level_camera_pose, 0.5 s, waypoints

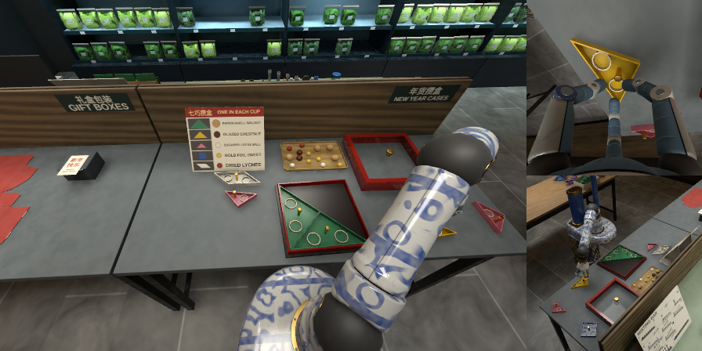R 587 656 387, 7 99 -13, 75 3 66, 28, tips 0 -22 147, 19 11 146, -19 11 147. Base. Camera 750, 0 76 65, 100 0 0
R647664347507599487575503566028t500500500i500500500m500500500 B500500500

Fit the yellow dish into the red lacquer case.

R649676347508599488576501565027m500499500
